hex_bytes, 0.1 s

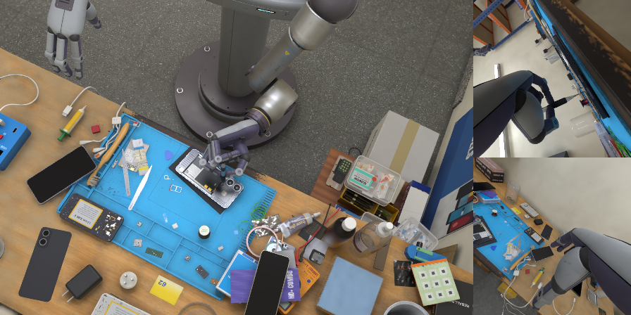R -259 879 592, 0 100 0, -28 0 -96, 106, tips 16 -12 136, 28 115 137, 5 116 138, -18 116 134. L 38 1066 371, -8 7 -99, 99 10 -7, 0, tips 17 -40 113, 24 -61 115, 5 -32 78, -11 -28 71. Camera 1154, 6 93 37, 100 -7 0

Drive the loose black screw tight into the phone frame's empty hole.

8018008008008008000008008008008008008008008008008008008008037F07F88D6812815FE9800800800800800800800800800800800800
